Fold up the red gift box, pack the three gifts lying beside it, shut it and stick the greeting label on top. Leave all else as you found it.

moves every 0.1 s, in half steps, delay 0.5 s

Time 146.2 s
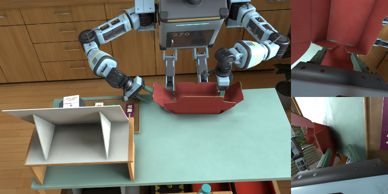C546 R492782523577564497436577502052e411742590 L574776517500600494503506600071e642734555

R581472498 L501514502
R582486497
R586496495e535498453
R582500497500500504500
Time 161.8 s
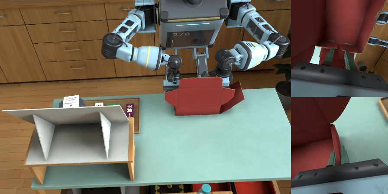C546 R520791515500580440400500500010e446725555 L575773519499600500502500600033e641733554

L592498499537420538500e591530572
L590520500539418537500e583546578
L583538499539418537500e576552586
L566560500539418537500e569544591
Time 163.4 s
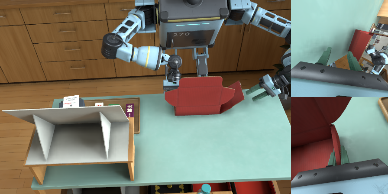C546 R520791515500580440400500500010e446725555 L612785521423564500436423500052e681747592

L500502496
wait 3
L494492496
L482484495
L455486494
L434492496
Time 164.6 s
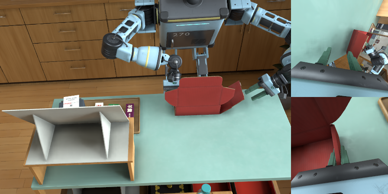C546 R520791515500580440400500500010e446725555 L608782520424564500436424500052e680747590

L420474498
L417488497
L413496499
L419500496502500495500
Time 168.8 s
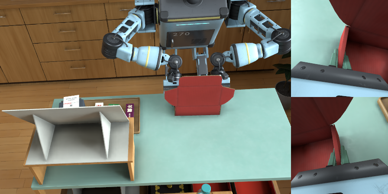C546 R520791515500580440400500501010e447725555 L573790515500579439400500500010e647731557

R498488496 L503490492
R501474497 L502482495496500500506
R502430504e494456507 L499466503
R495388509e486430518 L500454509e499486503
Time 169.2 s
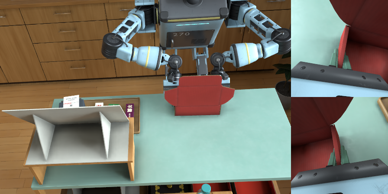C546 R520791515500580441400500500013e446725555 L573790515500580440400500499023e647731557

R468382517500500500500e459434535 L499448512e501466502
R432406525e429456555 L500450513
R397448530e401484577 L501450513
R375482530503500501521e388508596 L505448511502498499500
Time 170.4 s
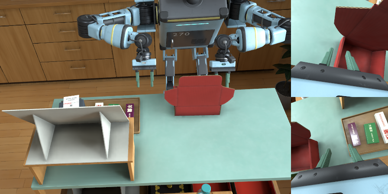C546 R478764523500588452400500499055e412716589 L578765519493586450401487491040e656718563

R387514471537498503500 L539474488553474552500
R402510475528500503500 L535470479553474552500
R425510482516500501500 L523466474551476553500
R446506488 L516464468551474553500
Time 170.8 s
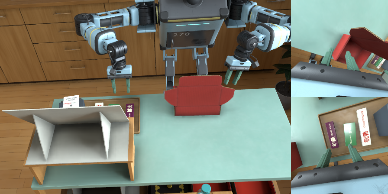C546 R453767517501597475400501498055e409718594 L586760520468592478414462467040e666722570

R472504493 L506464466551474553500e490524489
L503464463553474552500
R501500497499500503500 L499464461553476552500
L497466461551476553500e481562491
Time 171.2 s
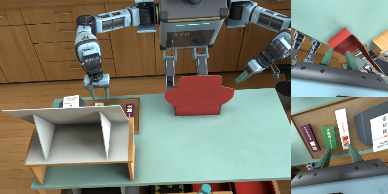C546 R427770511502600500400502498055e413718587 L595752516432573504445453431040e672730576

L497468466547476549500e480576496
L500474471541480540500e481572502
L499480478530486532500e484556503
L500486485520490524500e488540503
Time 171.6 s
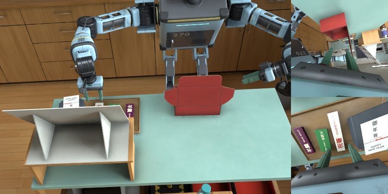C546 R424770511501600500400501497055e413718586 L596745509410543511473467410040e671735574

L499494494510494513500e495522503
L499498498504498503500
hold
hold
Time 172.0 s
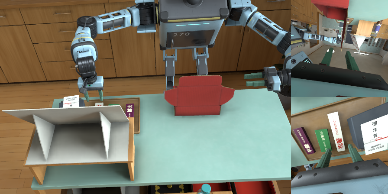C546 R424770510500600500400500497055e413718586 L596738501400505503497495400040e666751573

hold
hold
L499500503
hold
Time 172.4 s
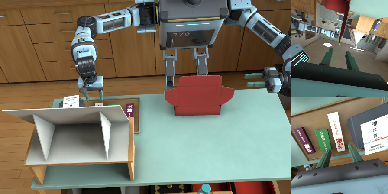C546 R424770510500600500400500497055e413718586 L596737500400500501499500400040e665753574

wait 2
R501500522
R501506539
R498538529
R500572509e494518507
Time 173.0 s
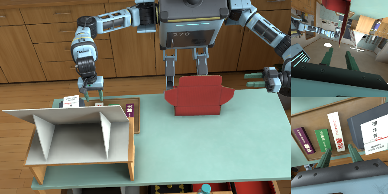C546 R424770510500600500400500497055e413718586 L596737501400500501499500400040e665753574

R502584499e500516496
R502574499
R500554500
R498538501
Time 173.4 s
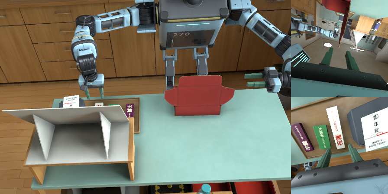C546 R424773516500600499400500497055e410720591 L596737501400500501499500400040e665753574

R500524500
R500514500 L500500500
hold
hold
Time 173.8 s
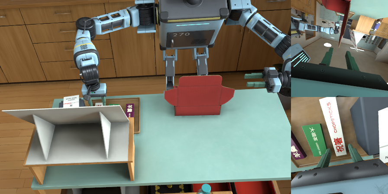C546 R424789516500600500400500497055e410724591 L596737501400500501499500400040e665753574

R500500500501500502476
hold
R500500500500500500500
hold
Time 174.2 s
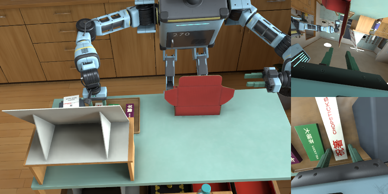C546 R424793516500600500400500497055e410725590 L596737501400500501499500400040e665753574

hold
hold
R500484500
R500464500
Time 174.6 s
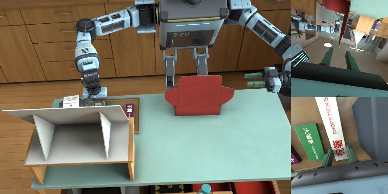C546 R424793516500600500400500497039e411725590 L596737501400500501499500400040e665753574

R502426499
R505394502e502468504
R522384505500494500500e504460500
R547398511500482500500
R580434516500466500500
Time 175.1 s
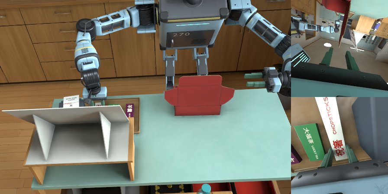C546 R424790516500600500400500497039e410724591 L596737501400500501499500400040e665753574

R607470521502452499500
R621492523503446501500
R623500522500444500500e522484467
R624502524500444500500e527482463
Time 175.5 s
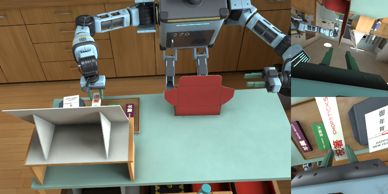C546 R428769517500600500400500494039e411717591 L596737501400500501499500400040e665754574

R624500524500444500500e531482459
R624502519501444497500e541484450
R625502517501444497500e551484443
R626500510502444499500e562482438
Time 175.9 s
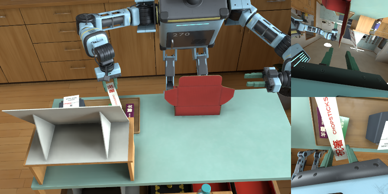C546 R451762521499600500409499459039e414714586 L596737501400500501499500400040e665753574

R627500502500444500500
R626500496500446500500
R625500493499444498500e588488439
R624500491499446498500
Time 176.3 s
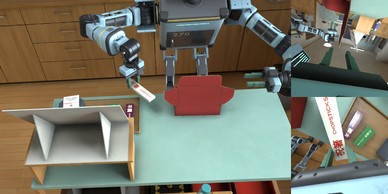C546 R474762525499600500430499429039e420711579 L596737501400500501499500400040e665753574

R622502492499450498500
R608516489500468500500
R586530486e576510469
R550536485
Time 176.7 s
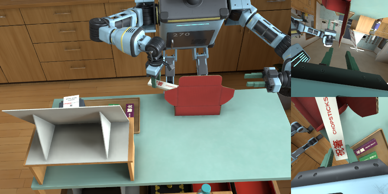C546 R504762526499600500470500405039e440707561 L596737501400500501499500400040e665754574

R518536487
R500524491
R498508496
hold
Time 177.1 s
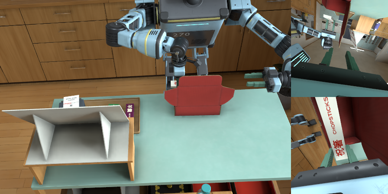C546 R527764524499600500499500400039e456708553 L596737501400500501499500400040e665754574

hold
hold
R500524500
R500550500
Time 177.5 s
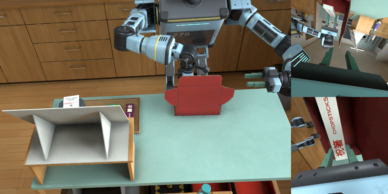C546 R533771521500600500499500400039e463711550 L595737501400500501499500400040e665753574

R500562500
R501560497e498528496
R500560500e505522496
R500556500
R500544500
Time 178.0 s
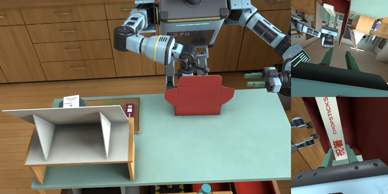C546 R533774521499600500499500400039e463714550 L596737501400500501499500400040e665753574

R499528498
R499514498
R500508500
hold
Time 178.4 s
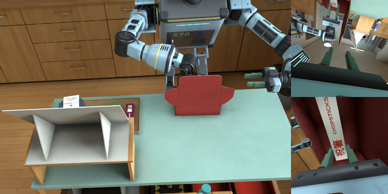C546 R533787521499600500499500400039e463720549 L596737501400500501499500400040e665753574

R500502500500500500517
hold
hold
hold
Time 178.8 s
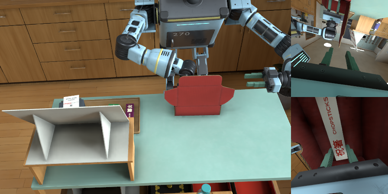C546 R533793521500600500499500400039e464722548 L596737501400500501499500400040e665753574

hold
hold
hold
hold
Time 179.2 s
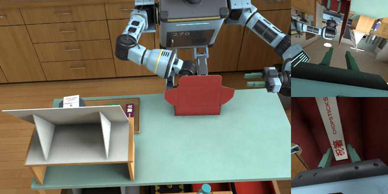C546 R533793521500600500499500400056e464722548 L596737501400500501499500400040e665753574

R501498502
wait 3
R501464502
R500428504
R500410504e493452508 Le502500499
R498414505e495454509
R490418507e488456512
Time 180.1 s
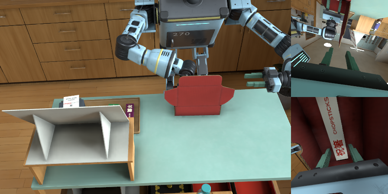C546 R533793521500600500499500400056e464722548 L596737501400500501499500400040e665753574

R475424507e475462516
R450444506e458476519
R429466504500502500495e439486526
R418486505500516500500e430496530
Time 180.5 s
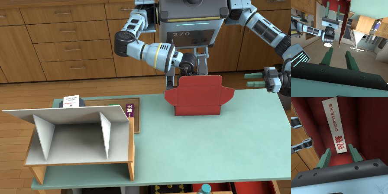C546 R533781522500600500499500400056e463716549 L596737501400500501499500400040e665753574

R416496504502532499500e431502532
R414500505502548499500e432498538
R414500505500560500500
R414500505500566500500
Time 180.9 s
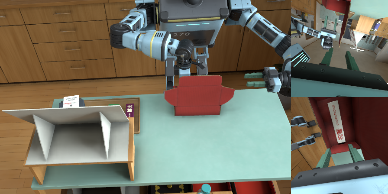C546 R526764523500600500499500400055e453708555 L596737501400500501499500400040e665753574

R412500501500568500500
R413504492500568500500
R416506482501566502500
R423510468501566502500e473506523
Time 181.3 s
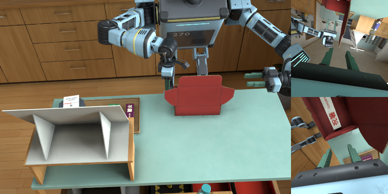C546 R507763525500600500472500404051e438708563 L596738501400500501499500400040e665753574

R431516457500566500500e484504514
R436516448500566500500e492508506
R439518445500564500500e501506497
R447516448500554500500
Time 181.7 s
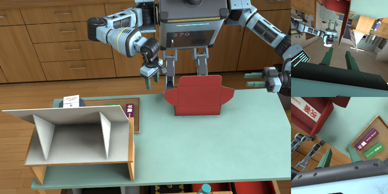C546 R489764524500600500428500430051e427710571 L596737501400500501499500400040e665753574

R454514453498540501500
R464512466498520501500
R476508476
R490504487500500500500
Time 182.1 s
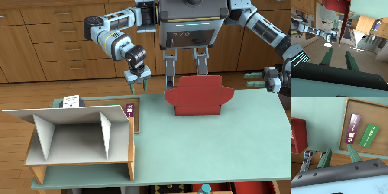C546 R475766516500600500406500467051e425711573 L596737501400500501499500400040e665753574

hold
hold
hold
R499538498500502500500
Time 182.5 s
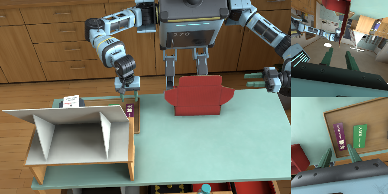C546 R465770505500600500400500497051e426713571 L596737501400500501499500400040e665753574

R499578498500504500500
R499590498
R499576498e501526493 L500500500
R500554500e501514497
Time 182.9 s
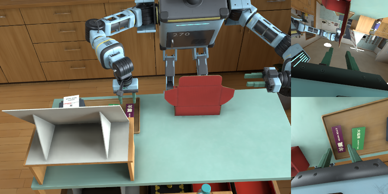C546 R464770504500600500400500497051e426713571 L596737501400500501499500400040e665753574

R502536499
R500524500
R500514500
hold
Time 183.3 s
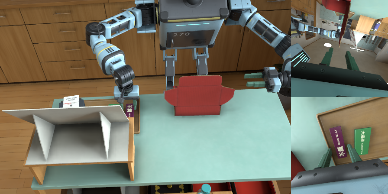C546 R464783504500600501400500499051e426719570 L596737501400500501499500400040e665753574

hold
R500500500500500500480
hold
hold
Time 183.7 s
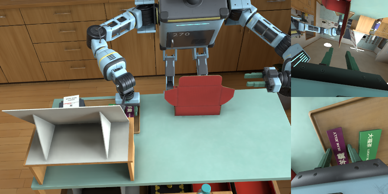C546 R464792504500600500400500499051e427722569 L596737501400500501499500400040e665753574

hold
hold
hold
R500486500
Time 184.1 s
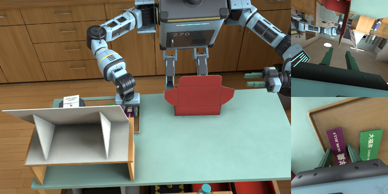C546 R464793504500600500400500499047e427722569 L596737501400500501499500400040e665753574

R500464500
R500420500
R504384505500498500500e499450512
R520378524500480500500
R539394546500460500500
R561436573500444500500
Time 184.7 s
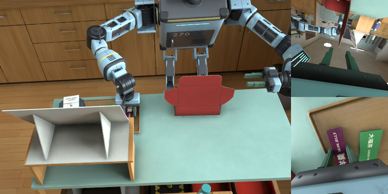C546 R464792504500600501400500499040e427722569 L596737501400500501499500400040e665753574

R581474588501434502500
R602496580501430502500e512486492
R618500559503430501500e539482466
R630502532503430501500e565484445
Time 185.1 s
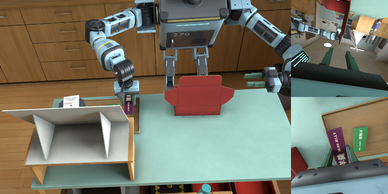C546 R466771506500600500400500493040e426713572 L596737501400500501499500400040e665753574

R636502507502430499500e586490433
R637502496502430499500e597492435
R638500493499430498500e606496439
R634500495499430498500e612498447
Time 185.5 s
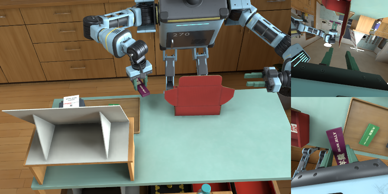C546 R485762524499600499417499444040e428708571 L595737501400500501499500400040e665753574

R634502493500434500500e614504456
R617516490500454500500e606510466
R595528486499474498500e588514476
R557536484
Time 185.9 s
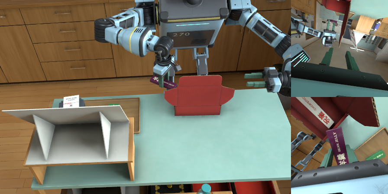C546 R514762526499600500457500410040e448706557 L596737501400500501499500400040e665753574

R523536487
R505526491
hold
hold
